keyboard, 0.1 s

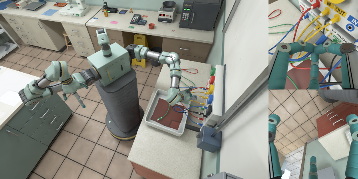R -399 691 493, 0 100 0, 100 0 8, 142, tips 0 -82 147, 71 41 147, -71 41 147. L 355 906 603, 71 56 42, 67 -39 -63, 2, tips 0 11 130, 8 -1 134, -8 0 134. Base. Camera 1132, -6 79 61, 100 8 0

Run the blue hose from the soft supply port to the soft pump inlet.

L> d11 f4 s7 i1 e1 x2
